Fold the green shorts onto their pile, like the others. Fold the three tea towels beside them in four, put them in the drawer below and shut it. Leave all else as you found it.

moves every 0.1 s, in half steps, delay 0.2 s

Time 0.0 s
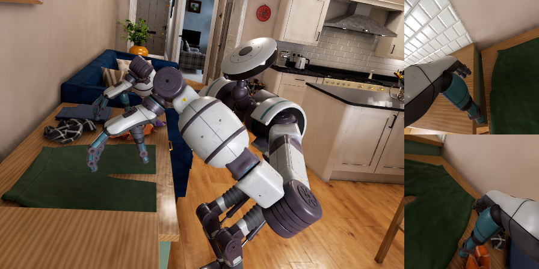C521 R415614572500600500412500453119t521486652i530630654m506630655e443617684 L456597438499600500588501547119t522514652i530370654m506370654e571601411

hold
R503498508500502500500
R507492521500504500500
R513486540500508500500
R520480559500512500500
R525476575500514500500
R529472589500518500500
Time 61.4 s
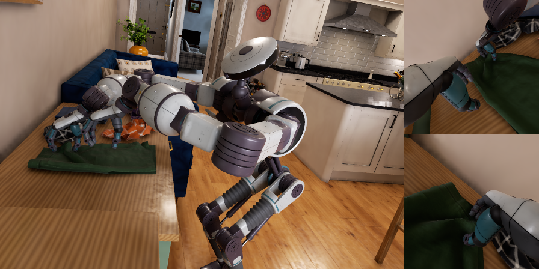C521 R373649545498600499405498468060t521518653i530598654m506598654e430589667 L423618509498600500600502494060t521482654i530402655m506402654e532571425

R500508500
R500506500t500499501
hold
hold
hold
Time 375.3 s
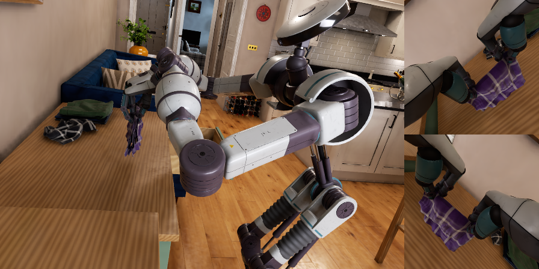C521 R440597562491600498409491459000t520544653i531561655m505562653e522586667 L446595526492600499599508491000t521456654i531437655m503439654e511587423

hold
hold
hold
hold
hold
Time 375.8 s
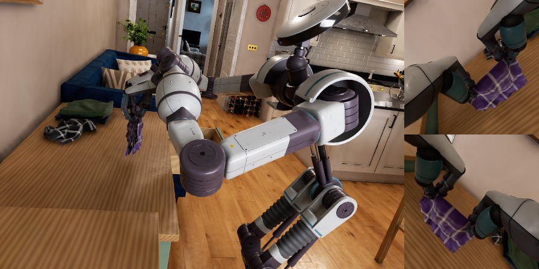C521 R441597562492600498409492459000t520544653i531561655m505562653e522586667 L446595526491600499599509491000t521456654i531437655m503439654e512587422

B494497500
B483492500
B470486501
B458481501
B449476500
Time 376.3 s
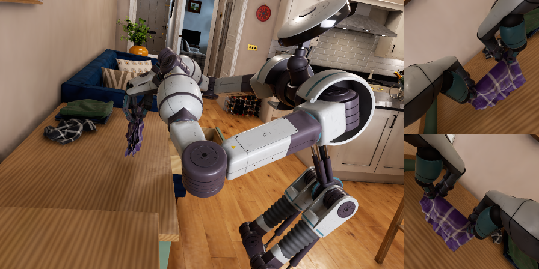C521 R447598566492600499409492459000t520544653i531561655m505562653e527586671 L453596530491600499599508491000t521456654i531437655m503439654e517587426

B444474500
B442473501
B442473501
B445474501
B452477501
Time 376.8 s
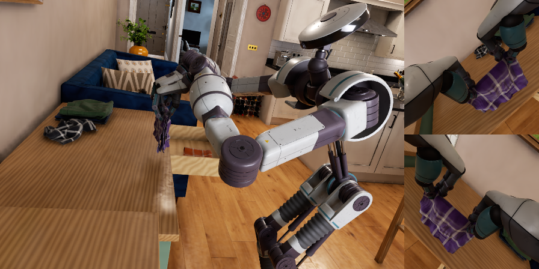C521 R472597583492600498409492459000t520544653i531561655m505562653e553586689 L478595548491600499599509491000t521456654i531437655m503439654e544587444

B460481500
B471486500
B483492500
hold
B500498500
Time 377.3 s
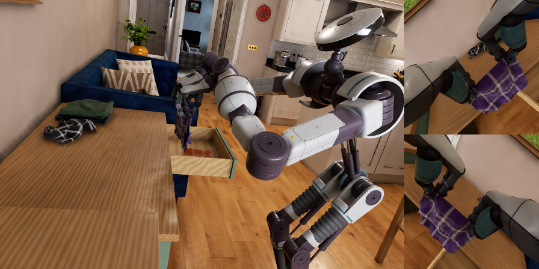C521 R490596595491600498409491458000t520544653i531561655m505562653e570586701 L497594560490600498599509491000t521456654i531437655m503439654e561587456

B501495500
B499491500
B498487500
B498484500
B498481500
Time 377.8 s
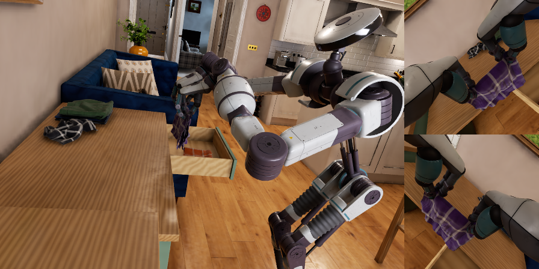C521 R489597599491600498409492458000t520544653i531561655m505562653e570586704 L495595563491600499599509491000t521456654i531437655m503439654e561587459

B498478500
B498475500
B497473500
B497470499
B497468499
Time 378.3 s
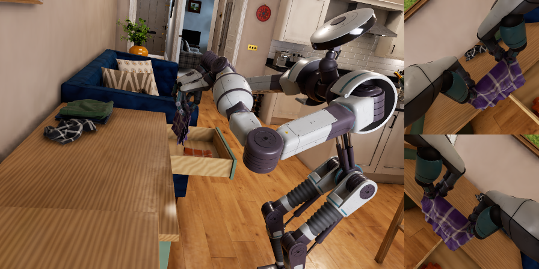C521 R488597610492600498409492458000t520544653i531561655m505562653e569586716 L494595574491600499599509491000t521456654i531437655m503439654e560587471

B497466500
B497465500
B497463500
B497461500
B497460500
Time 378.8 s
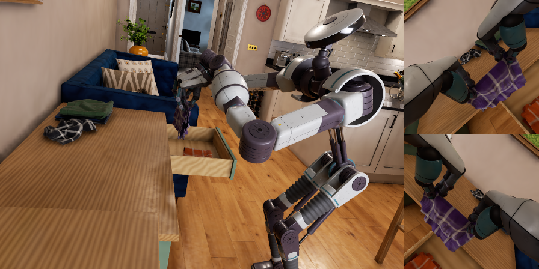C521 R487597628492600498409492459000t520544653i531561655m505562653e568586734 L493595593491600499599509491000t521456654i531437655m503439654e558587489

B496460500
B496460500
B496459500
B497459499
B497460499
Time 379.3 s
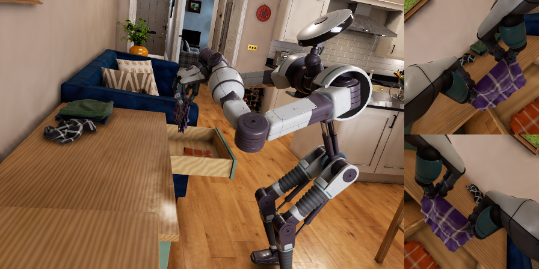C521 R485597649492600498409492459000t520544653i531561655m505562653e566586755 L491595614491600499599509491000t521456654i531437655m503439654e557587510

B497461500
B496462500
B496463500
B497464500
B497466500
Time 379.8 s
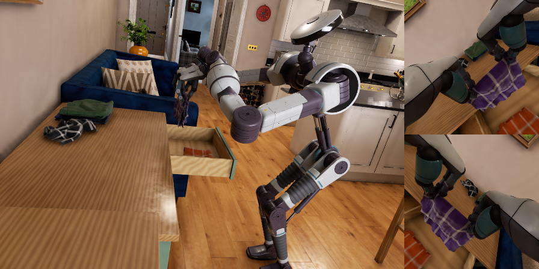C521 R484597672492600498409492459000t520544653i531561655m505562653e565586776 L490595637491600499599509491000t521456654i531437655m503439654e555587531

B497468499
B498471499
B498473500
B498476500
B498479500
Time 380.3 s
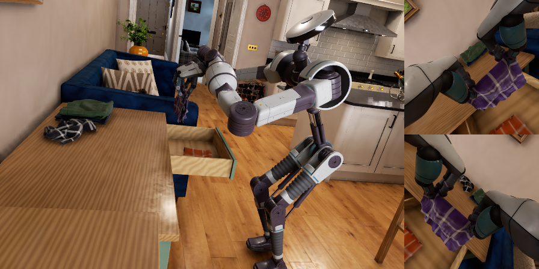C521 R482597687492600498409491459000t520544653i531561655m505562653e563586793 L488595652491600499599509491000t521456654i531437655m503439654e553587548

B498482500
B499484500
B499488500
B499491500
B499495500
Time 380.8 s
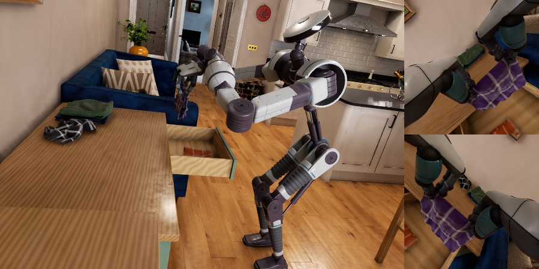C521 R482597696491600498409491459000t520544653i531561655m505562653e563586802 L488595661491600499599509491000t521456654i531437655m503439654e553587557

hold
hold
hold
hold
hold
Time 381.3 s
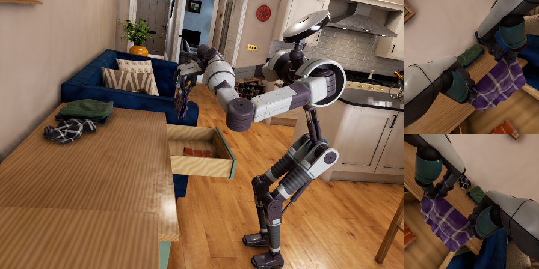C521 R482597697491600498409492459000t520544653i531561655m505562653e563586803 L488595662491600499599509491000t521456654i531437655m503439654e553587558

R500500500 L500500500
R500500500 L500500500
hold
hold
hold
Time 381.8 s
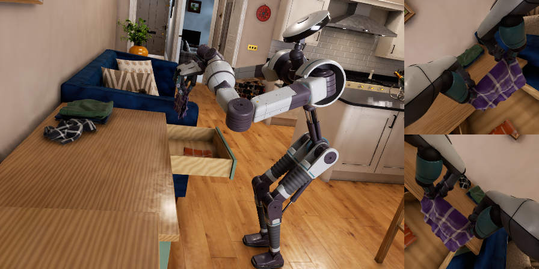C521 R482597697491600498409492459000t520544653i531561655m505562653e563586803 L488595662491600499599509491000t521456654i531437655m503439654e553587558

hold
R501510503499500502500 L500510500499500502500
R501520503500500504500 L501520503500500504500
R500534504498500508500 L501534507498500508500
R498544508498500513500 L500542509498500513500
R500554509497500514500 L500554509497500514500
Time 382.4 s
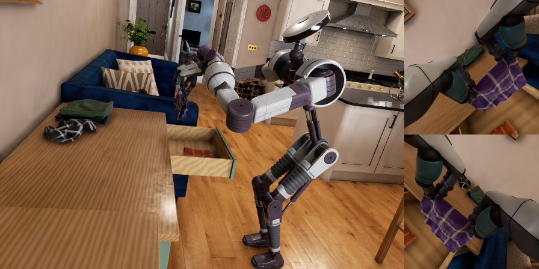C521 R482600697489599498409490459000t520544653i531561655m505562653e565587804 L488597662489599498599511491000t521456654i531437655m503439654e554589558

R500560509497500514500 L497560510497500514500e519532494
R498564508496500516500 L498566508497500514500e519532494
R497564505498498517500 L496564507496502516500e520534492
R497564501498498517500 L498566504496502516500e522536491
R497562501498500517500 L497562501498500517500e524534492
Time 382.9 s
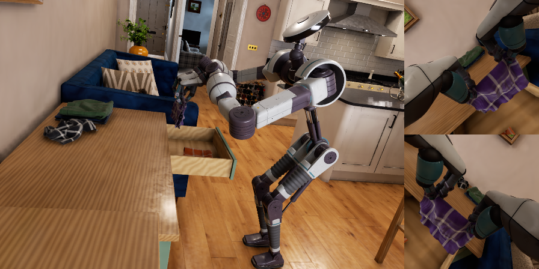C521 R481616700475597496412476459000t520544653i531561655m505562653e576592810 L486614665475597495596524490000t521456654i531437655m503439654e558598557

R497564501497500514500 L496564498499500515500e526534493
R496564500497500514500 L496564500497500514500e525534495
R492564498497500514500 L494564499497500514500e524534496
R492566498497500514500 L492564498497500514500e524534496
R492560498498500513500 L492560498498500513500e521530497
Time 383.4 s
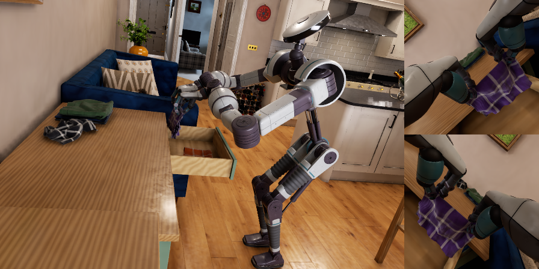C521 R479631700463593494416464459000t520544653i531561655m505562653e584600810 L485629665464593493593536489000t521456654i531437655m503439654e564606556

R494550499498500513500 L494548499499500511500e519524498
R494538499 L496538498500500509500e516520499
R496528500499500506500 L496526498499500506500e512514499
R498512499 L498514499500500504500e504508500
hold
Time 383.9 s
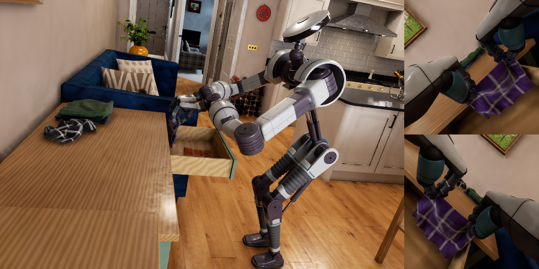C521 R477643699455589492420456460000t520544653i531561655m505562653e589608808 L483641664455589492589544489000t521456654i531437655m503439654e569612555

hold
hold
hold
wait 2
R502504501 L503504499
R509510500 L509510500
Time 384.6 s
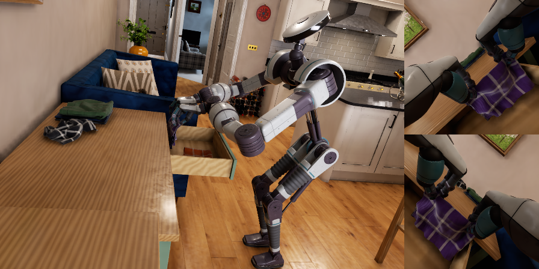C521 R477645699454588492420455460000t520544653i531561655m505562653e589609808 L482643664454588492588545489000t521456654i531437655m503439654e569613555

R516516499 L516516499
R521518499 L521518497
R526520502 L527518500
R532520503500502500500e522500509 L532520503
R536518505 L536518505
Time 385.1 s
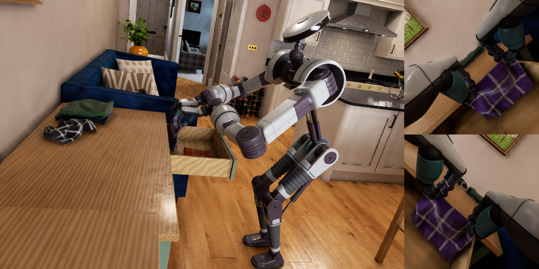C521 R481648699454588492420455460000t520544653i531561655m505562653e593610809 L487646664454588492588545489000t521456654i531437655m503439654e572616555

R537514507 L538514505501500498500e510508498
R539514506499500497500 L539512506499500497500
R539512506 L538510508499500497500
R537514507500500496500 L538514508
R537516507 L537514507500500496500
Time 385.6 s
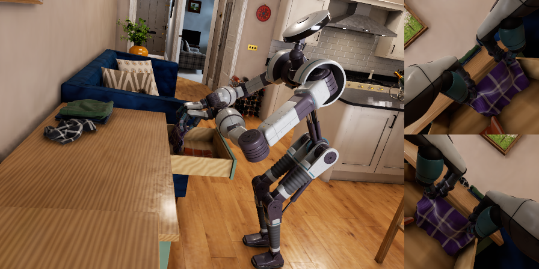C521 R492653701455589492419455461000t520544653i531561655m505562653e599609812 L498651666455589493589544489000t521456654i531437655m503439654e575619554

R535518506503500495500 L536516505501500494500e509510500
R535520506501500494500 L535520506501500494500e507508499
R533522505501500494500 L533522505501500494500e509510500
R533522505501500494500 L531522505501500494500e510512503
R531524505502500492500 L531522505501500494500e513514502
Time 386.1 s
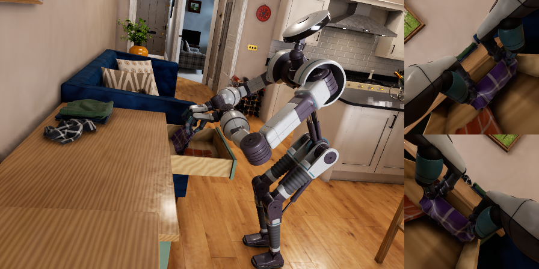C521 R501658702459591493417460461000t520544653i531561655m505562653e604607815 L507656668460591493591540489000t521456654i531437655m503439654e578622554

R529524505501498494500 L531524505501500494500e513514502
R529526505501498494500 L530526504501500494500e512514504
R529528505501500494500 L527526505501500494500e512514504
R527528505501500494500 L527528505501500494500e514514503
R525530504501500494500 L527530505501500494500e514512503
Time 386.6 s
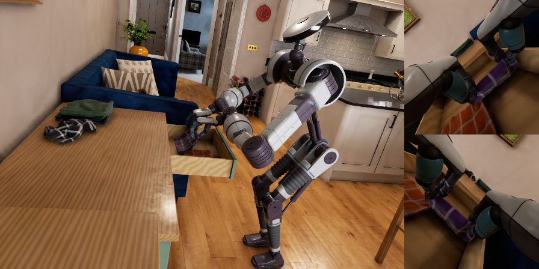C521 R508664704464593494416464460000t520544653i531561655m505562653e607606817 L514662669464593494593535489000t521456654i531437655m503439654e581626555

R525532504503500495500 L527532505501500494500e514512503
R524532505503500495500 L525530504501500494500e513514502
R524532505501500494500 L522532505501500494500e513514502
R522532505501500494500 L522532505501500494500e514512503
R519528503501500494500 L519530503500500496500e513510502
